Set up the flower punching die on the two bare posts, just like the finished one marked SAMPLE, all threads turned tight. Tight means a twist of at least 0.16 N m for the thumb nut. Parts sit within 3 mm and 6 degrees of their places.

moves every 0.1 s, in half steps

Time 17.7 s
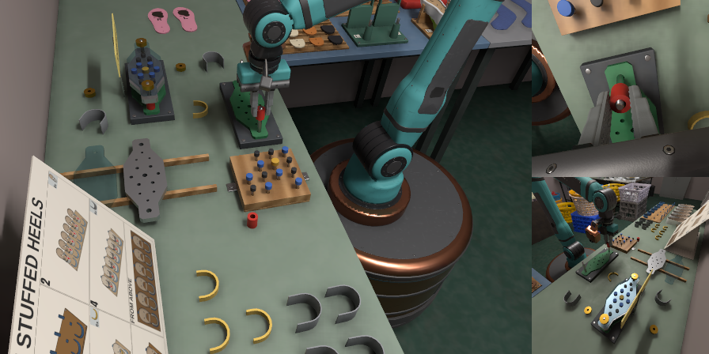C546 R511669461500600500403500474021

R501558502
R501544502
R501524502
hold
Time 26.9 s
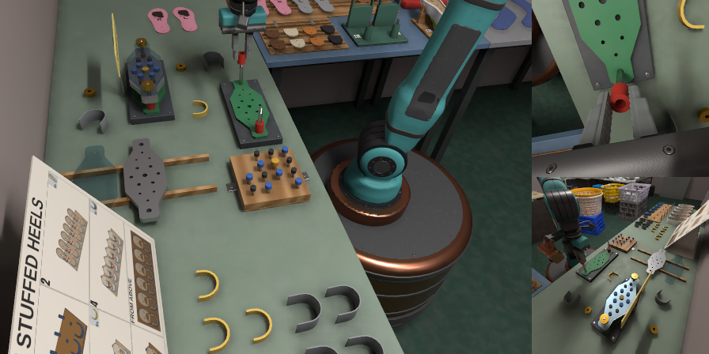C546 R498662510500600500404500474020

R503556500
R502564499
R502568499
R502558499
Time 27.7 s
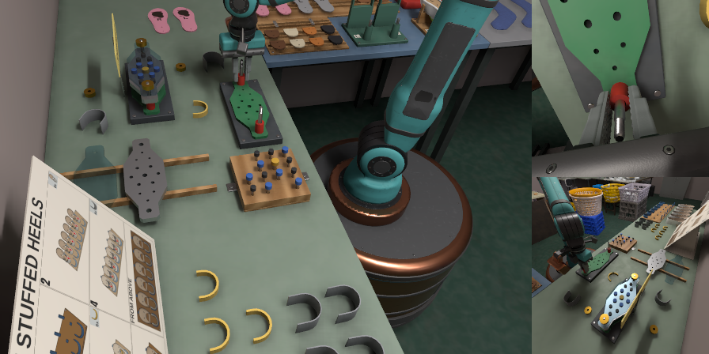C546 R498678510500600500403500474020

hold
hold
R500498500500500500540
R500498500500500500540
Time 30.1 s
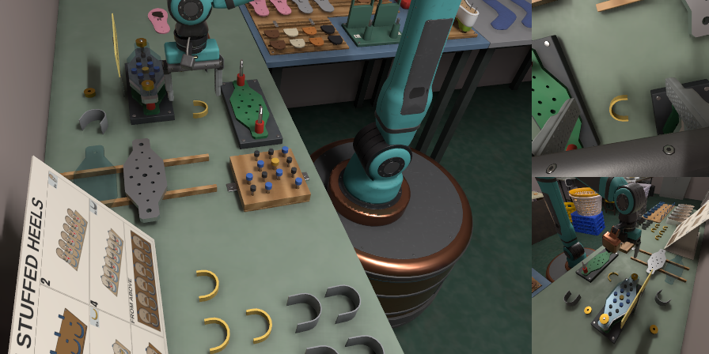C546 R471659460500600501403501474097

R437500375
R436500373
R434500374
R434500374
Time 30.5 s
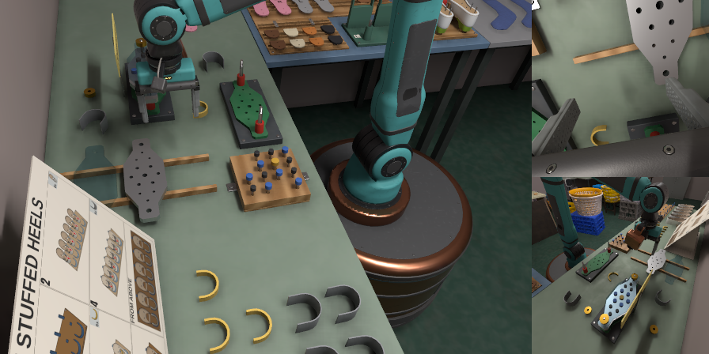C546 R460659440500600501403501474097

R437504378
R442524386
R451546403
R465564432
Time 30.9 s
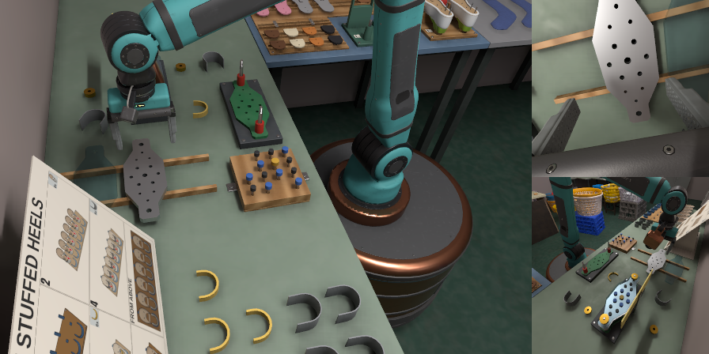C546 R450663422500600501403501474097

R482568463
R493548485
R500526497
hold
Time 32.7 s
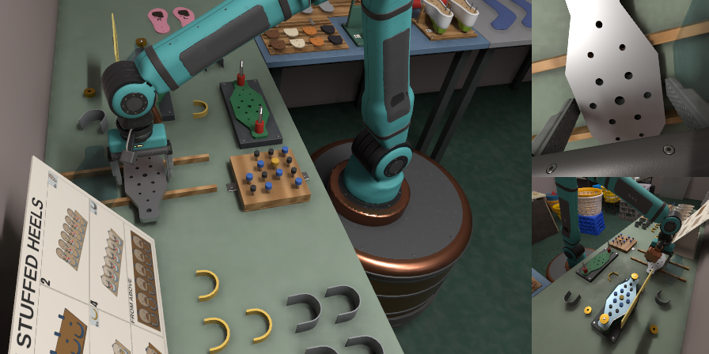C546 R449683419500600500403500474097

hold
hold
R501498502
R501492502
R503462503
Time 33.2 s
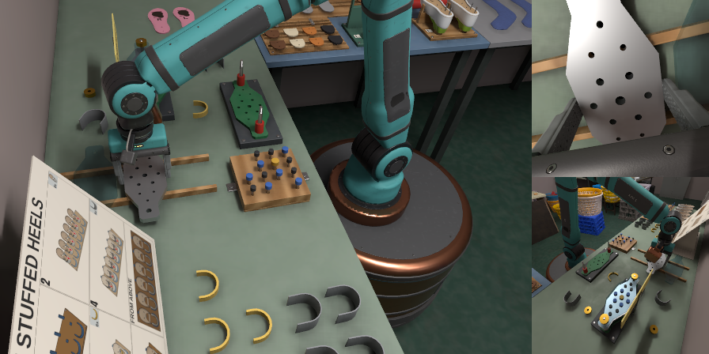C546 R449683418500600500403500474088

R505426506
R513388515
R523368527
R539370548
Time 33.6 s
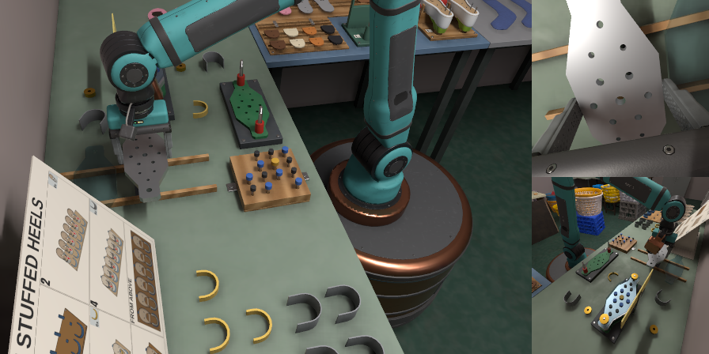C546 R451667421500600500403500474088

R557388570
R573416588
R585442601
R590466610
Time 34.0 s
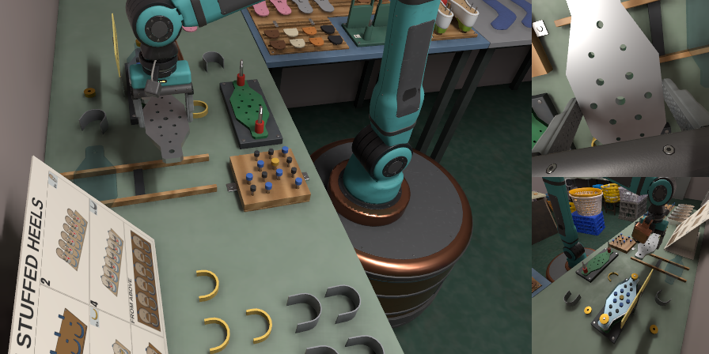C546 R461654433500600500403500474088

R592482613
R593492615
R595496614
R596496615
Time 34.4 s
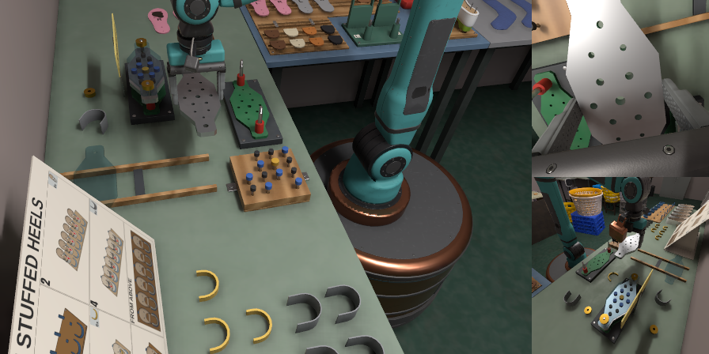C546 R477653453500600500403500474088

R596496615
R596496615
R595498614
R595500614
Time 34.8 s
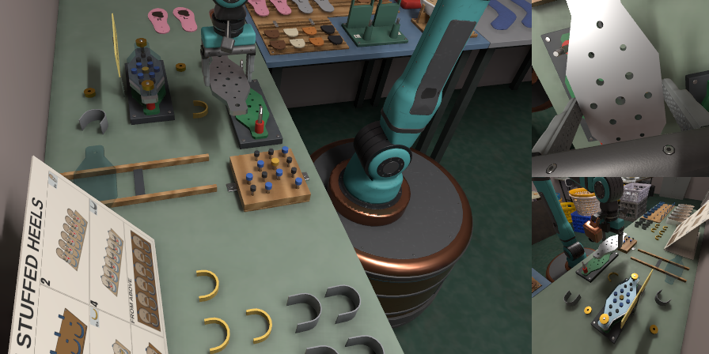C546 R493653472500600499403500474088

R590506607
R572524583
R547542555
R523540527
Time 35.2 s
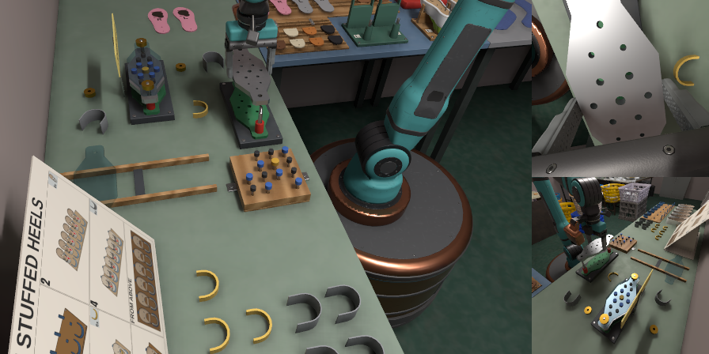C546 R504657485500600500403500474088

hold
hold
R503498500
hold
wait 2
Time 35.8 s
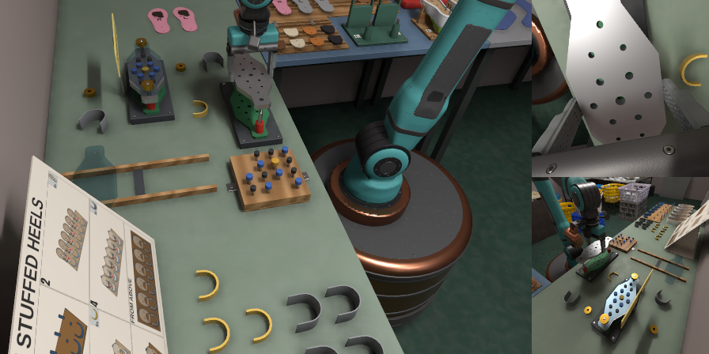C546 R504660485500600500403500474088

hold
R503496500
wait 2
R502508499
R502518499
R502530499
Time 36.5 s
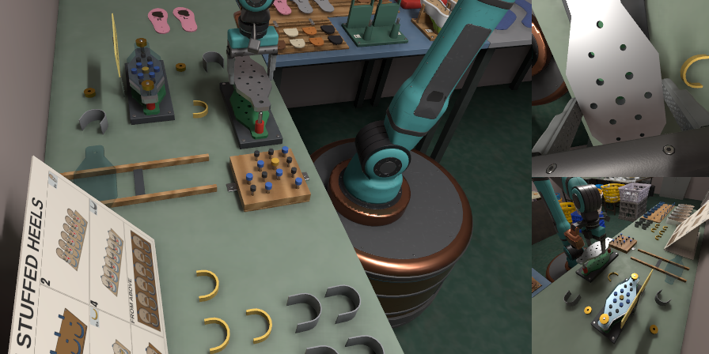C546 R504662485500600500403500474088

R503534500
R501540502
R503546500
R503544500
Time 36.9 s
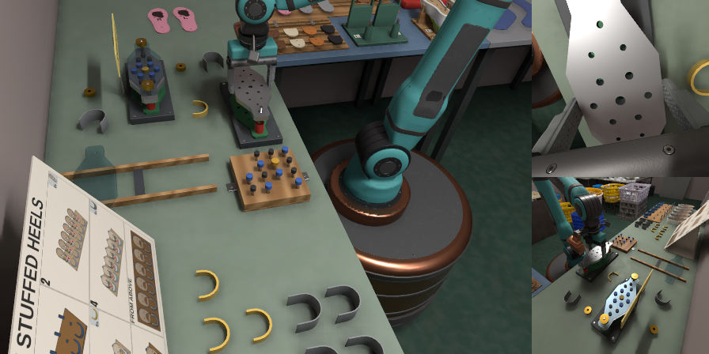C546 R504669485500600500403500474088

R502536499
R503522500
hold
hold
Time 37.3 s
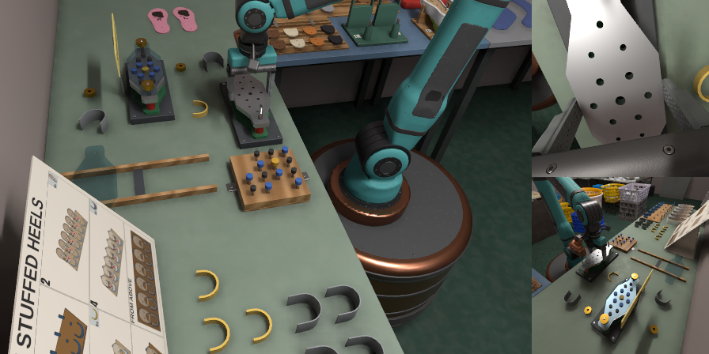C546 R505673485500600500403500474088

hold
R500498500500500500510
R500498500500500500509
hold
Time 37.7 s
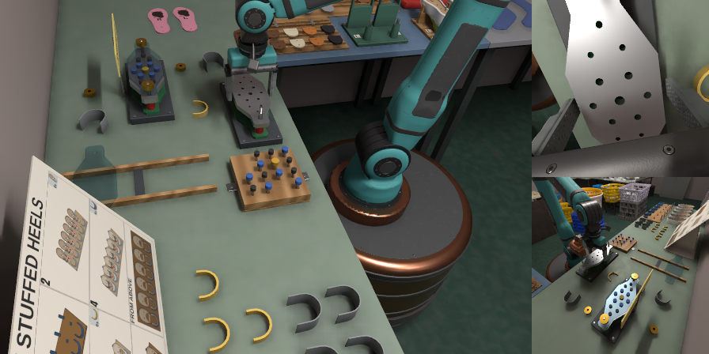C546 R504673485500600500403500474097

hold
R503482500
R503452497
R507422486
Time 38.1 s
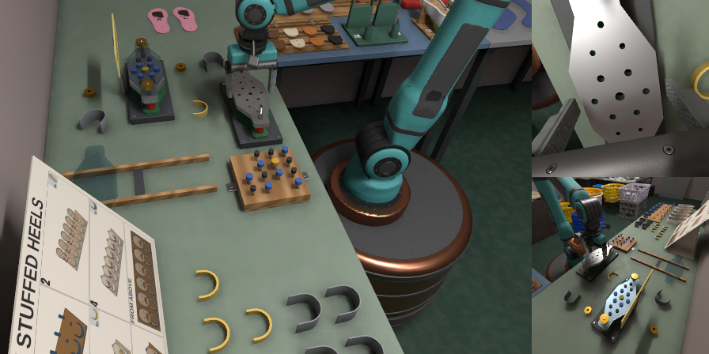C546 R505669485500600500403500474097

R511402467
R519406442
R526426414
R532452393
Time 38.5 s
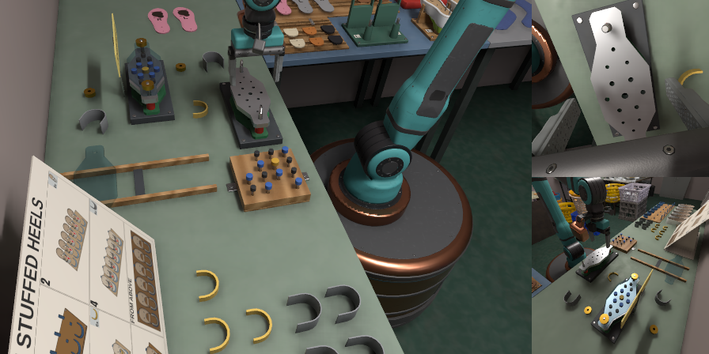C546 R507655475500600501403500474097

R536476379
R539490374
R541498373
R539502374
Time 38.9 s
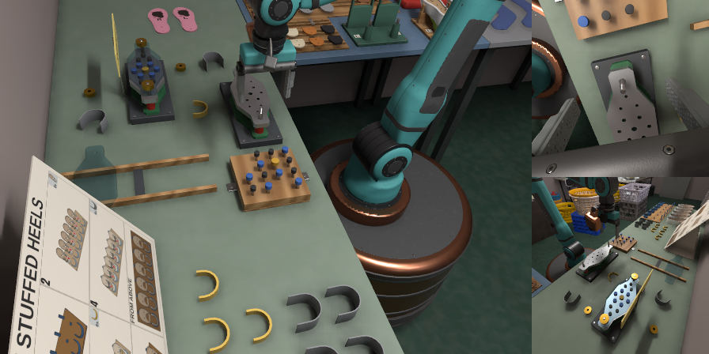C546 R513653455500600501403500474097

R538506375
R533520395
R524540427
R514544461
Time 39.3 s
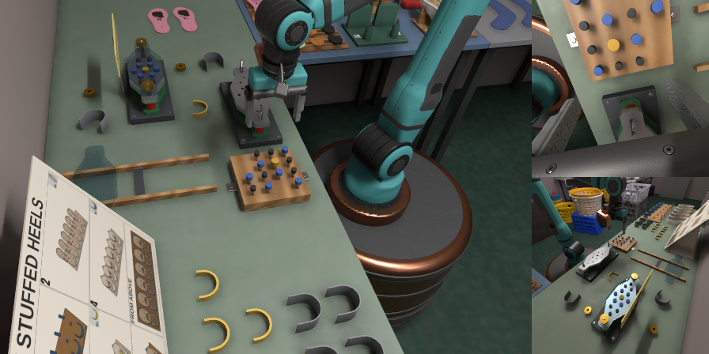C546 R518657439500600501403500474097

R507532484
hold
hold
hold
hold
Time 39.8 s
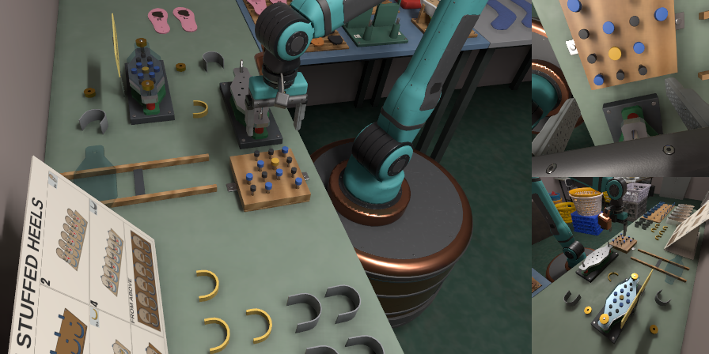C546 R518660437500600500403500474097

R501512502500500500460
R503524500500500500460
R503534500500500500460
R502536499498500501460
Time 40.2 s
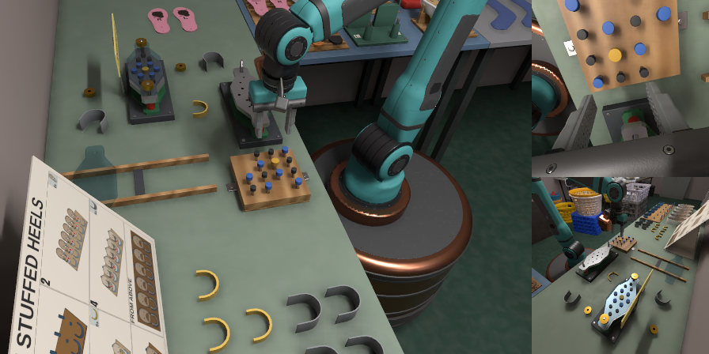C546 R518664437500600500403500474051

R502536499498500501468
R503536500
R503538500
R501538502
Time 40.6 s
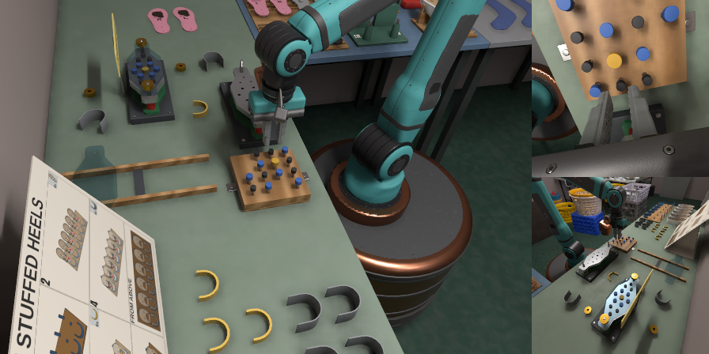C546 R518670437500600500403500474019

R500542500
R501542502
R503530500
hold
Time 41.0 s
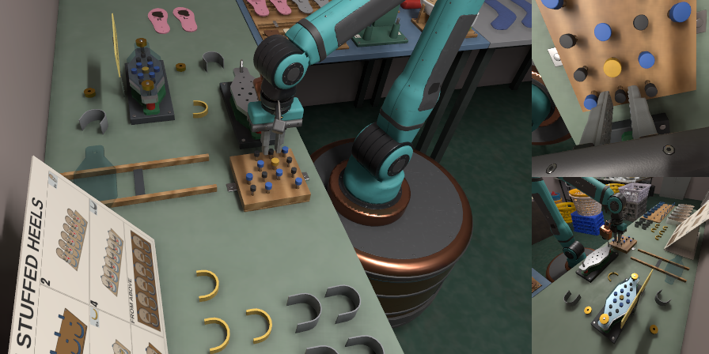C546 R518677437500600500403500474019

R503504500
hold
hold
R500498500500500500490
hold
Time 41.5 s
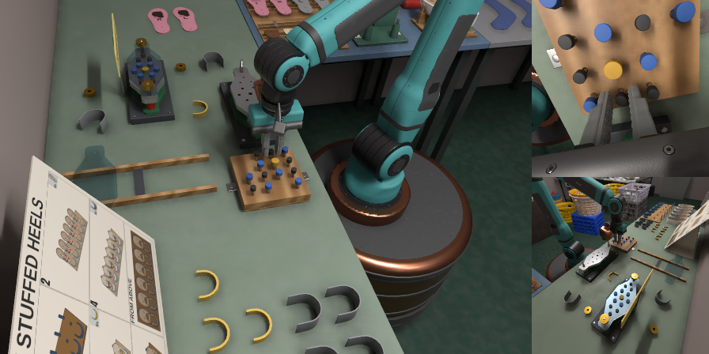C546 R518677437500600500403500474016

hold
R501498502
R501480502
R501448502500500500497
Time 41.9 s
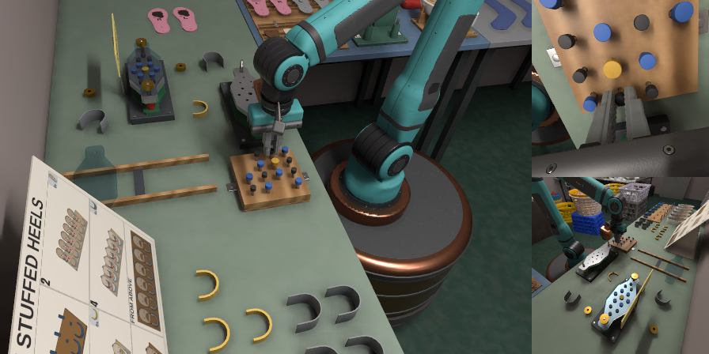C546 R518676437500600500403500474011

R503412503
R501382507
R495376525
R486386554
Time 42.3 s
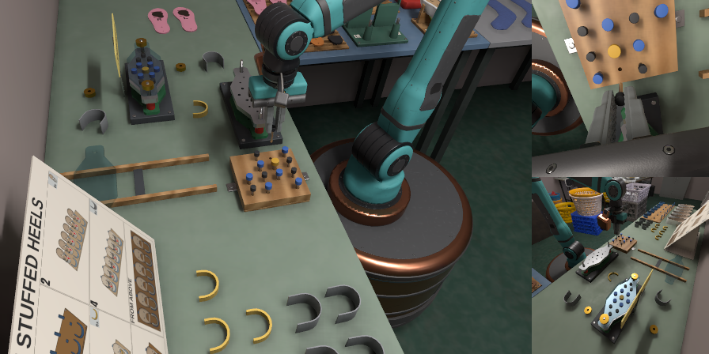C546 R517658439500600500403500474011

R476416586
R470448613
R465476628
R463490635
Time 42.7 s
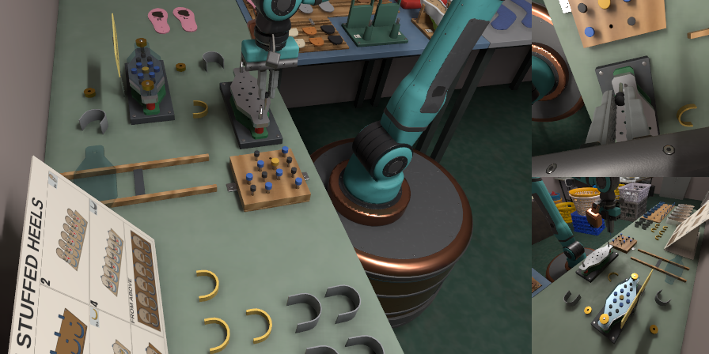C546 R512650457500600499403500474011

R461496639
R462500640
R462500640
R462500640
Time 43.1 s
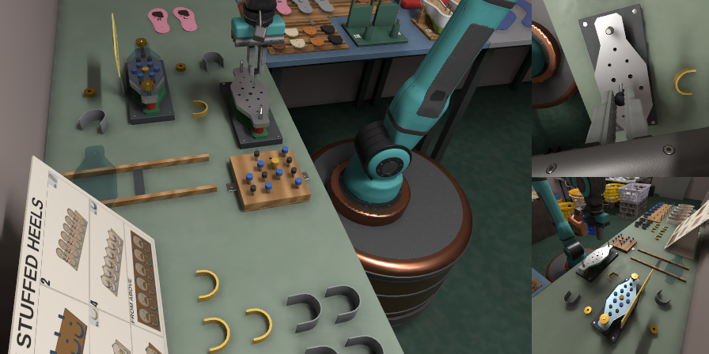C546 R506650479500600498403500474011

R463504638
R464512633
R470528613
R481548579
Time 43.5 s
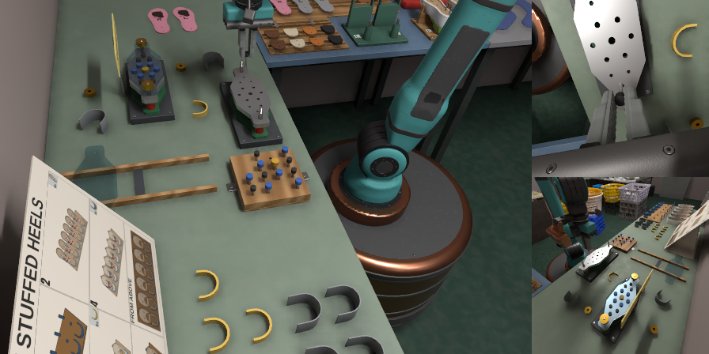C546 R500652499500600499403500474011

R491550545
R497538518
hold
R501504502
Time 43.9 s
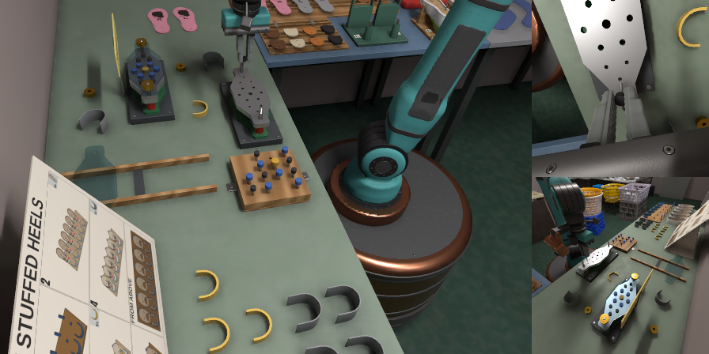C546 R500658503500600499403500474011

hold
hold
R503510500
R503522500
R503528500
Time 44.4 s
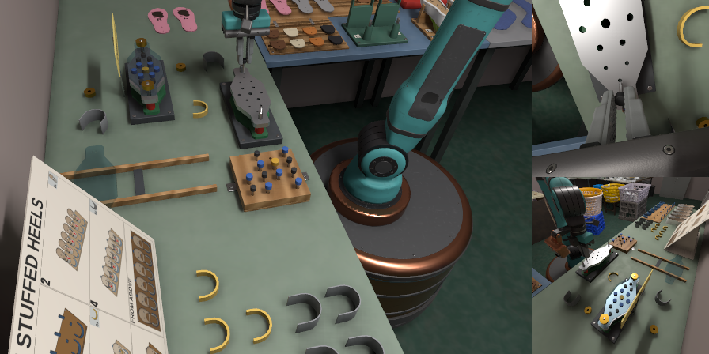C546 R500660503500600500403500474011

R503530500
R503536500
R502542499
R502544499
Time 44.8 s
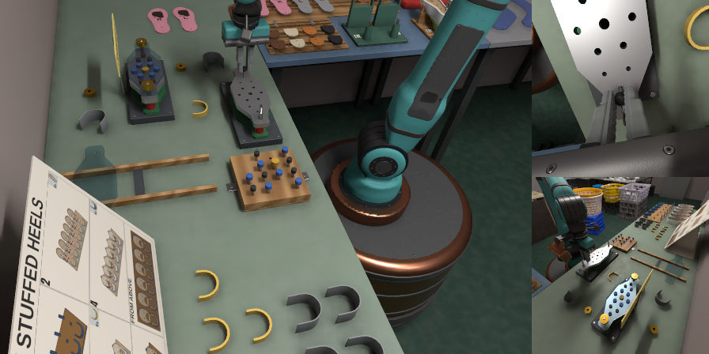C546 R500667503500600500403500474011

R500538500
R501524502
hold
hold
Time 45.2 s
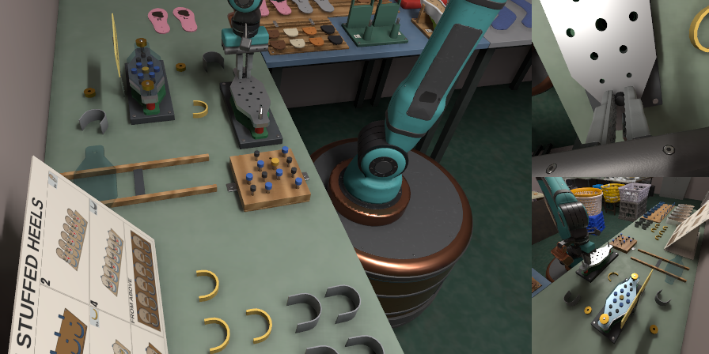C546 R500671503500600500403500474011

hold
hold
R503498500500500500508
hold
hold
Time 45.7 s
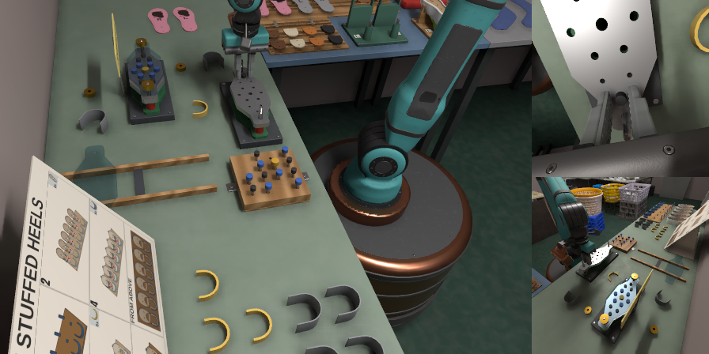C546 R500671503500600500403500474019

hold
R502480499
R502448496
R505430472
R511434433
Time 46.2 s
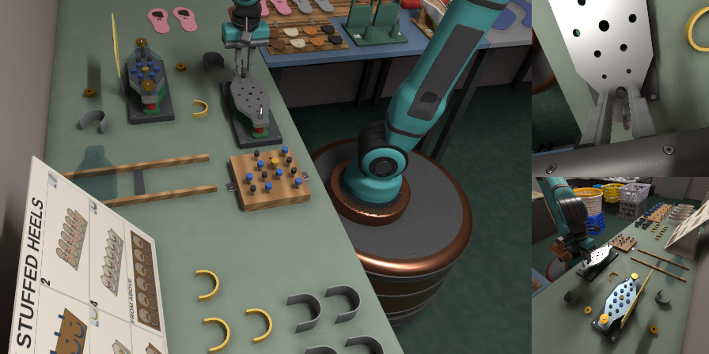C546 R500665502500600500403500474019

R518456395
R523478370
R525490360
R524496356
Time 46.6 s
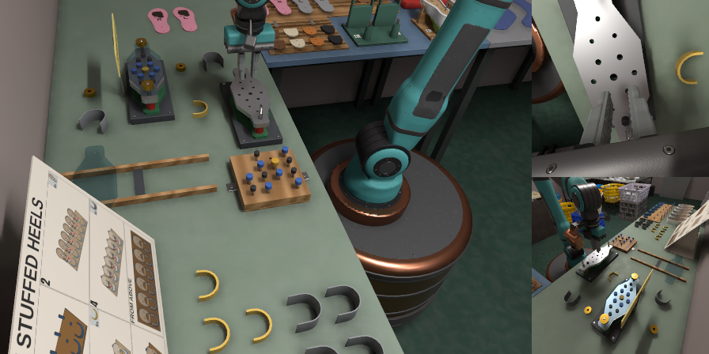C546 R503660484500600500403500474019

R524498356
R525498354
R525500354
R525500354
